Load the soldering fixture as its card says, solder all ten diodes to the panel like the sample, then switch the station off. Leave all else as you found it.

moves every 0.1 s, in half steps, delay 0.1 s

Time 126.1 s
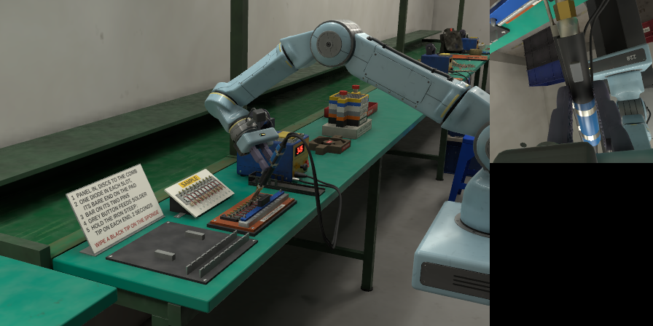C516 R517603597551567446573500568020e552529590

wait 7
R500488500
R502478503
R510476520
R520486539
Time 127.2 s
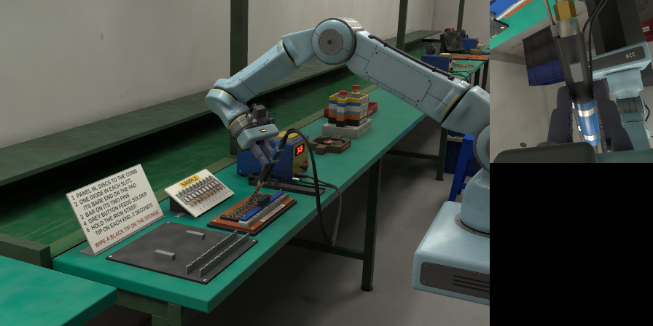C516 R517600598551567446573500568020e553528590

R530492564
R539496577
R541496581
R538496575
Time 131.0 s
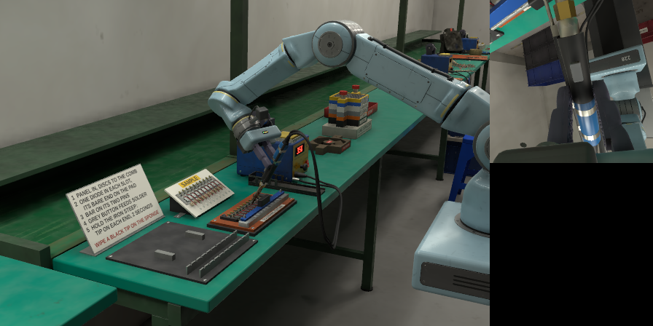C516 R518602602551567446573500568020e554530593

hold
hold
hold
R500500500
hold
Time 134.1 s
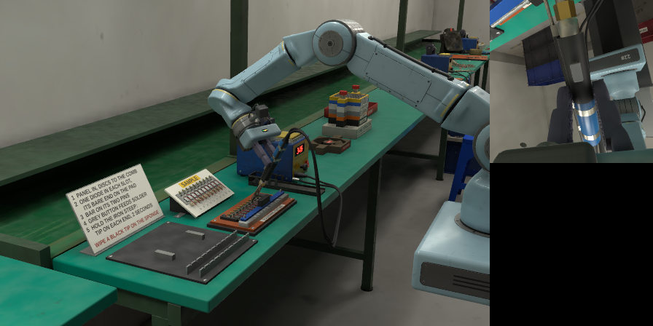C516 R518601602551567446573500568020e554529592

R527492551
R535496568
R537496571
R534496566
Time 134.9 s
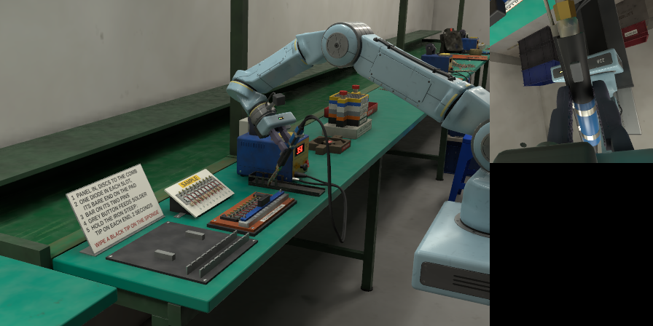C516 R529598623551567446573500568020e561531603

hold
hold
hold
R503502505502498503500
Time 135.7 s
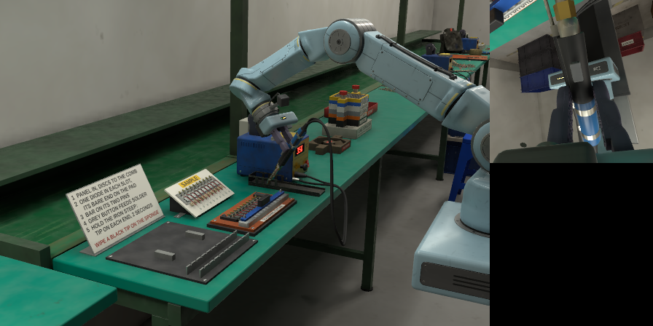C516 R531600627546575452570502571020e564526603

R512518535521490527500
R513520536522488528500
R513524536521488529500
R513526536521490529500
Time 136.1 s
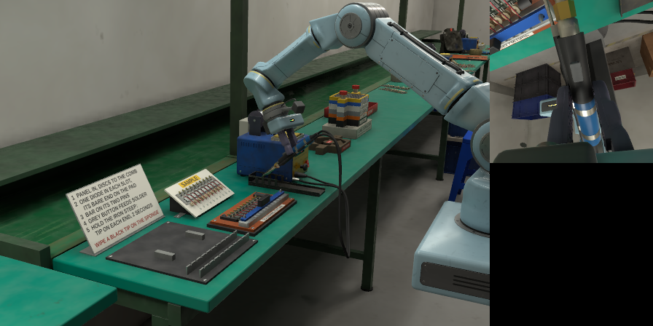C516 R534604634534588467564504577020e569519603

R513528536522490528500
R512530535522488528500
R512532535521488527500
R513534536521490527500
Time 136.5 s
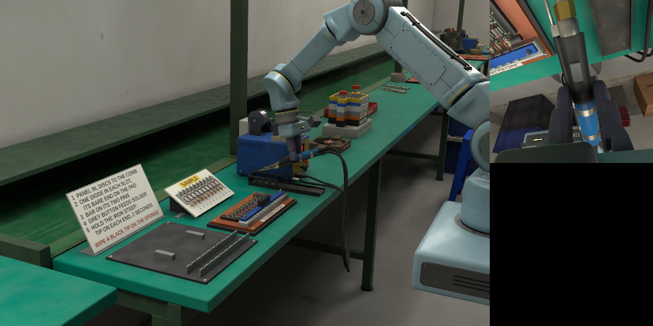C516 R536611642515598484557504582020e576513604

R511534536522490528500
R511534533521488527500
R511536533519490526500
R509538525514492519500
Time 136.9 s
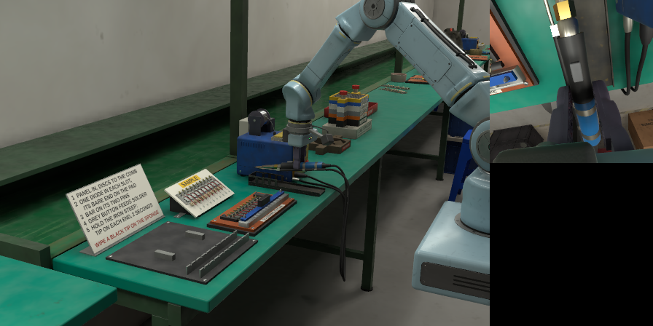C516 R539619650493600503548501588020e584511610

R505542516509494511500
R500546504
R501542502501500502500
R501530502
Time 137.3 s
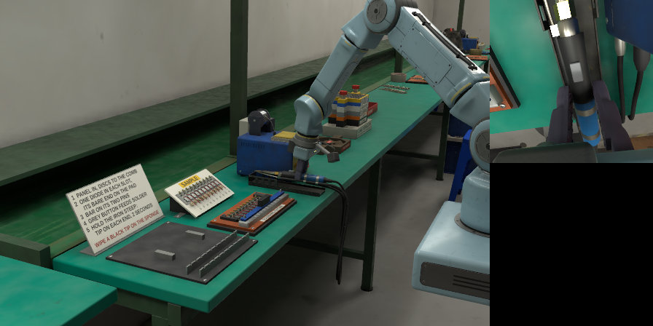C516 R540629653485599508545500589020e584516614

R501516502
R502506499
R499502498501500502514
R500500500
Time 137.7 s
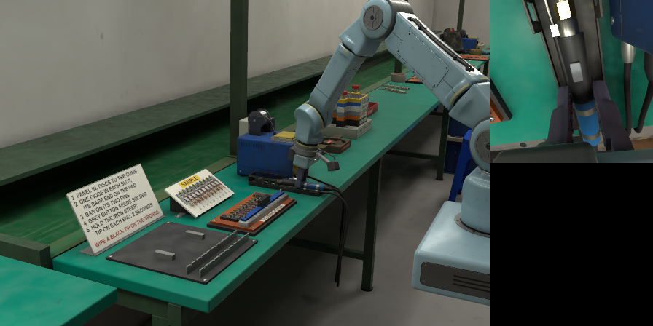C516 R540632653484598508546500589020e584518615

hold
hold
R500500500
hold
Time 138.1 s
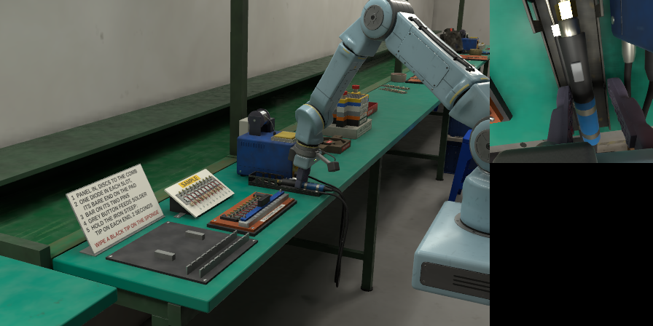C516 R540632653484598509546500589035e584518615

hold
R497494495
R495484492
R495468492
R495458492499500498515
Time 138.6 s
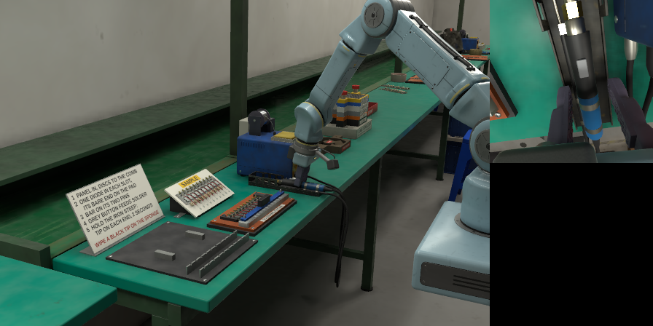C516 R540630652484598509546500589035e584516614

R486466481497500492500
R474484469495500489537
R457498461492500484500
R450506461490500480500
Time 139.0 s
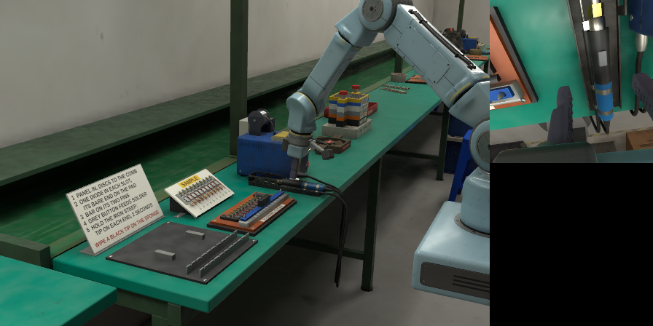C516 R534624646492600505546499589071e578513607

R455508469492500484500
R471506483494500490500
R487504494
R496502498
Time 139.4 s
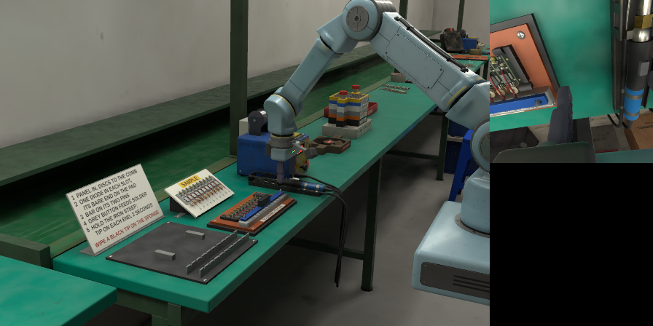C516 R527625642500600500546500589072e572517604

hold
hold
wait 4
R499502503
hold
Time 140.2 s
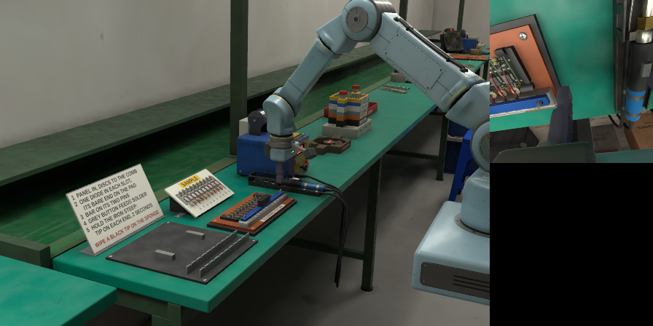C516 R527625641500600500546500589072e571518604

hold
hold
R501508497
R501514497500502500500
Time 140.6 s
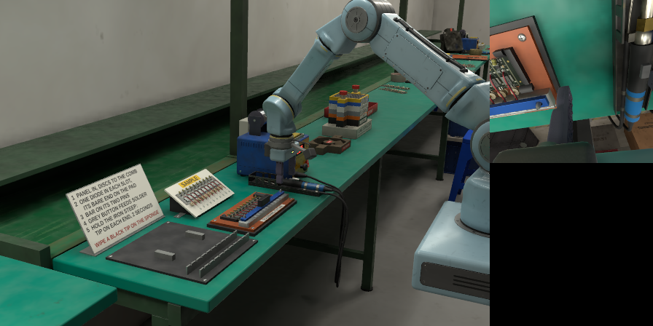C516 R527626641500600500546500589072e571518604

R500516500
R500514500
hold
hold
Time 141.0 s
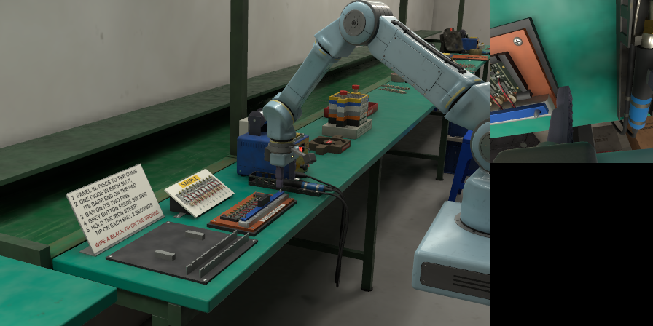C516 R527629641500600500546500589072e570519605

hold
hold
hold
R500502500
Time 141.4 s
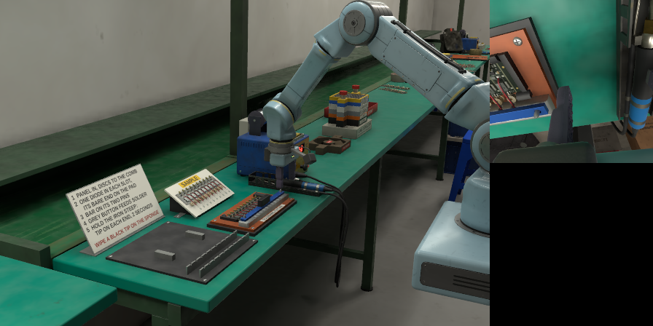C516 R527629641500600501546499589072e570519604

hold
hold
hold
hold
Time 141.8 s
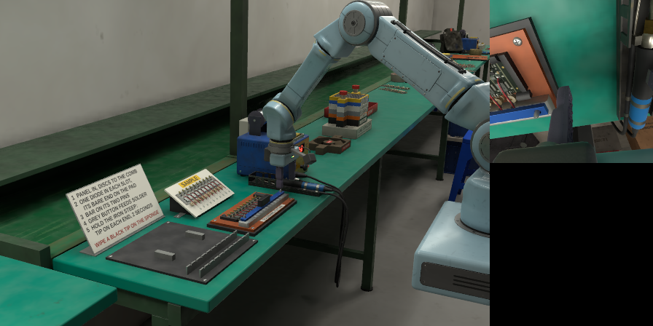C516 R527629641500600501546499589072e570519604

hold
hold
hold
hold
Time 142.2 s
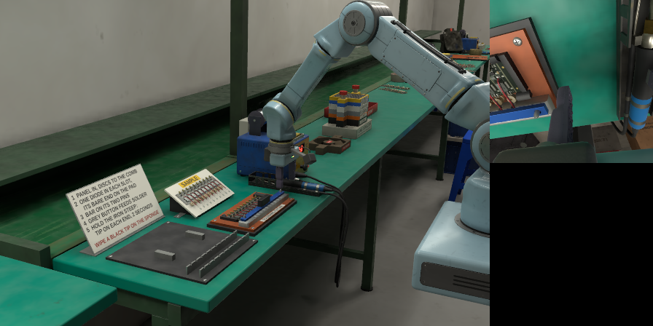C516 R527629641500600501546499589072e570519604

hold
hold
hold
hold
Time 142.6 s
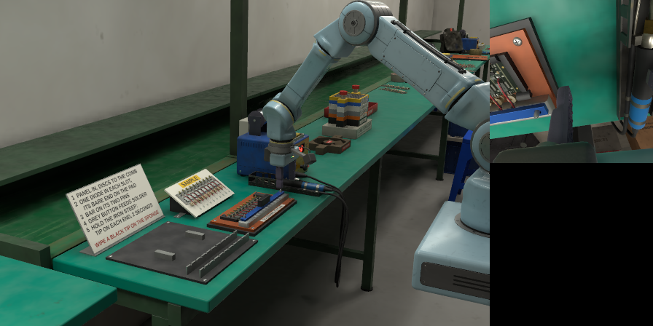C516 R527629641500600501546499589072e570519604

hold
hold
hold
hold
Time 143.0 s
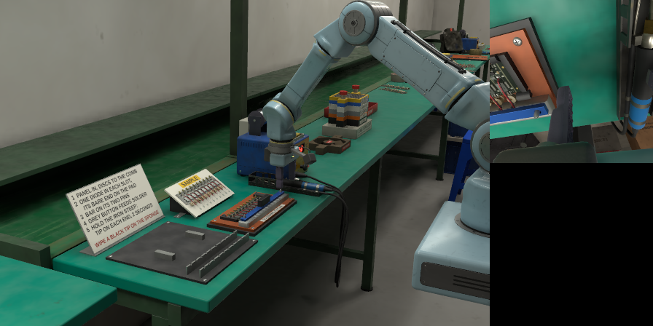C516 R527629641500600501546499589072e570519604

hold
hold
hold
hold
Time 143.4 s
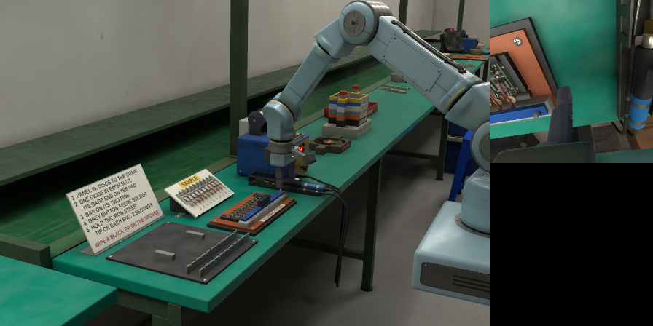C516 R527629641500600501546499589072e570519604

R500490500
R503480501501500502464
R510482501503500508500
R518490503506500513500
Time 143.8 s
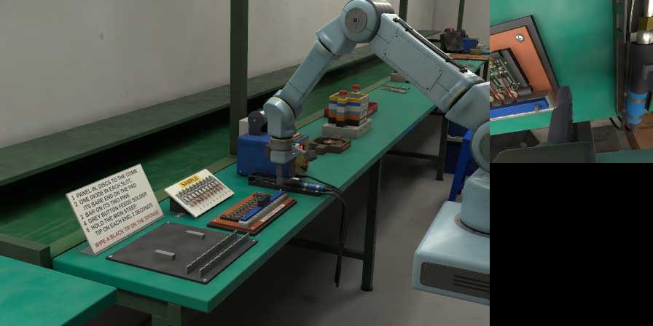C516 R527626641499600501546499589066e571518604

R529496508509500518500
R536500513511500521500
R540504529509500518500
R537504543505500511500
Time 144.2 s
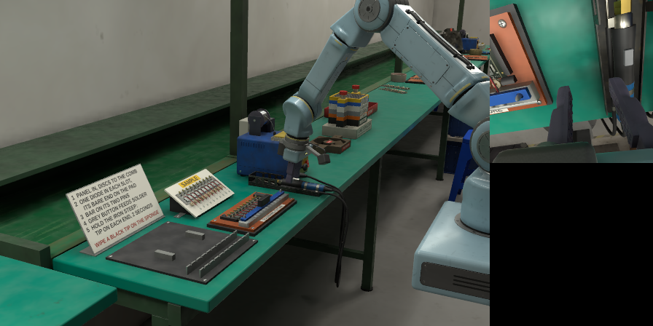C516 R535626645484598509546499589036e581512608

R527504542503500505500
R518504533
R508502516500500500500
hold
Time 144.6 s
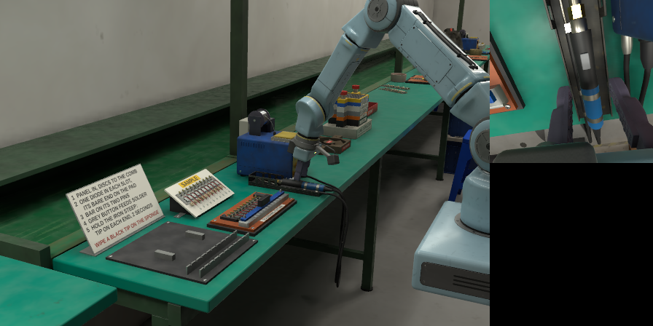C516 R539627652482598510546499589036e586513612

R500500500
hold
hold
R501508502
R501516502
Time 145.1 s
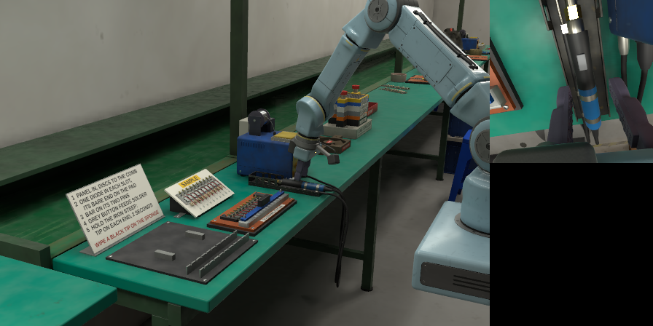C516 R540627652482598510546499589036e585514613

R502522503
R502524503
R503520505
R502514503
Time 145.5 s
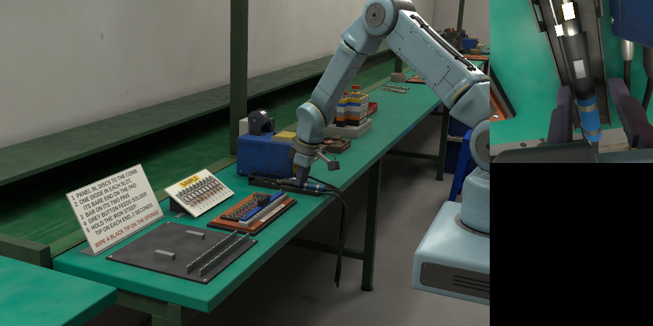C516 R540631653482598510546500589036e585516614

hold
R501502502
R501502502500500500464
hold
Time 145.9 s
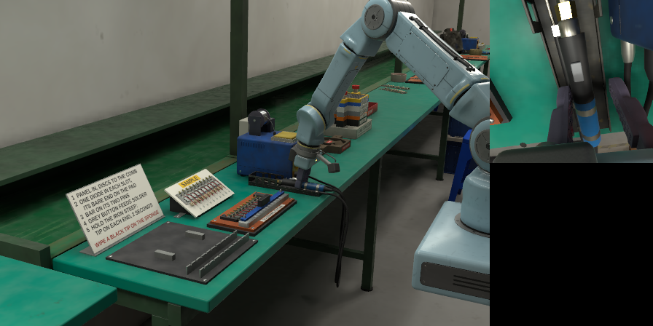C516 R540633653482598510546500589035e585517615

hold
hold
hold
hold
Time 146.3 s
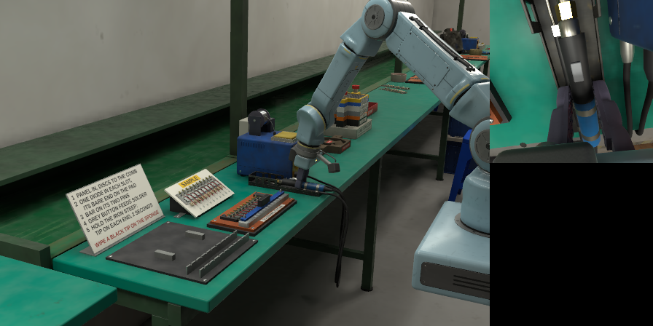C516 R540633654482598510546500589021e585518615

hold
hold
R500486500
R499468498
R499448494496502498500
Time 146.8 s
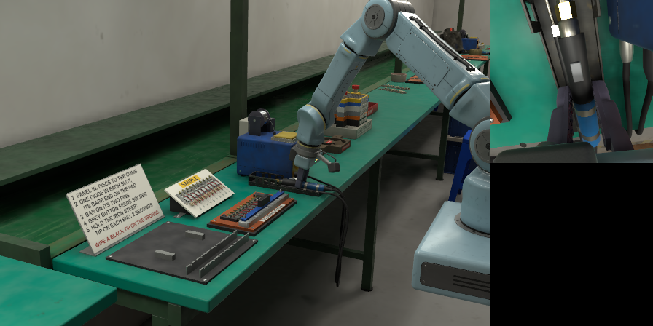C516 R540632654482598510547500589020e585517615

R495442489492504491500
R493446481487506482500
R489458474482508476500
R487462468480510472500
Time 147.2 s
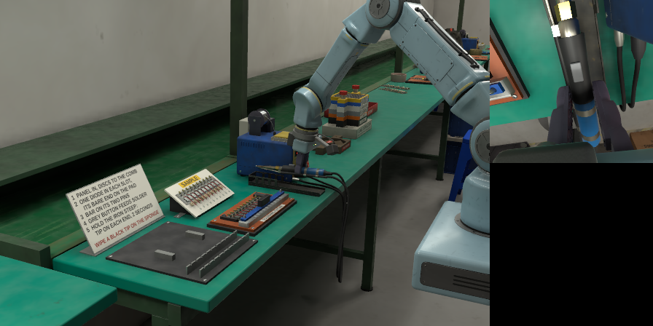C516 R539619650491600503550502587020e583510608

R488460465479510471500
R488462465476510470500
R486464466476510470500
R485466465476510470500
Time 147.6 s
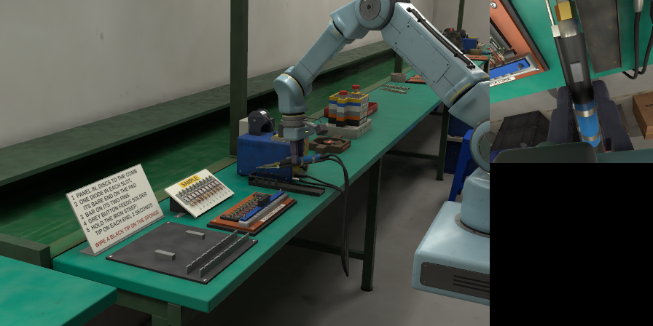C516 R537611643512598487557504582020e576513604

R487470464476510470500
R485474465476510470500
R485474465476512470500
R488476465478512469500
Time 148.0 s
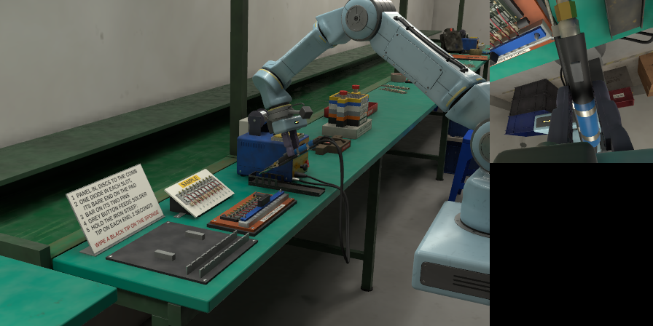C516 R534605636529591471563504577020e570518603

R487478464476510470500
R485480465478510472500
R487482468479510473500
R491488475483508480500
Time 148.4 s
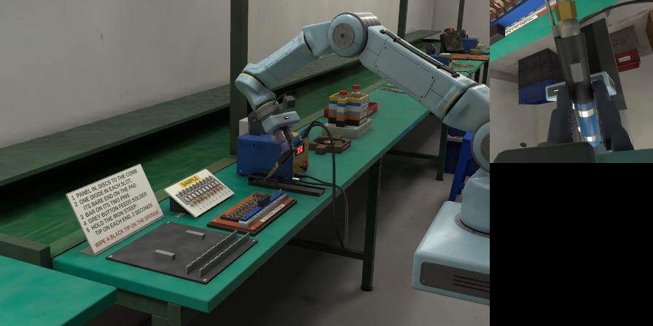C516 R531600628545577454570502572020e563527603

R494492483489506486500
hold
hold
R500498500499500498500
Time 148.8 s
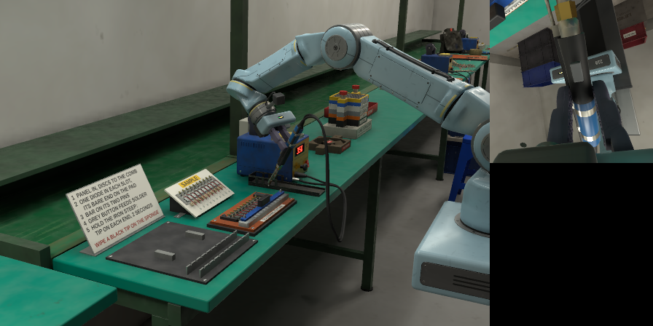C516 R529598625551567446573500568020e560532603

hold
hold
R502500499
hold
